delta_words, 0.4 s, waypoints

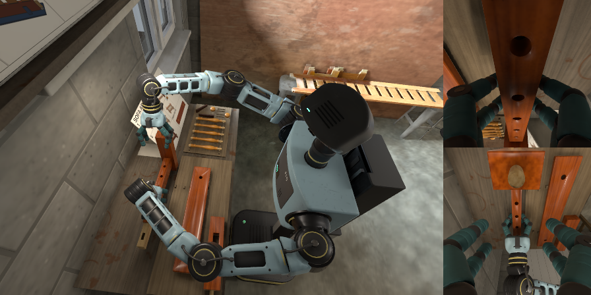R -216 644 506, -2 96 -28, 99 -1 -10, 73, tips 18 -44 131, 19 45 131, -19 44 131, -19 -44 131. L -230 851 377, 3 94 35, -100 -1 9, 25, tips 19 21 130, 19 -20 130, -19 -21 130, -19 21 131. Base. Camera 1742, 4 80 60, 100 -5 0

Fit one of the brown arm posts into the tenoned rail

R left 5 down 158 near 58 tipaway 17 tipright 1 close 1t500500500i500500500m500501500r500500500 L up 1 near 1 tipaway 0 close 14t500479492i501534482m500535480r501465481 B500500500
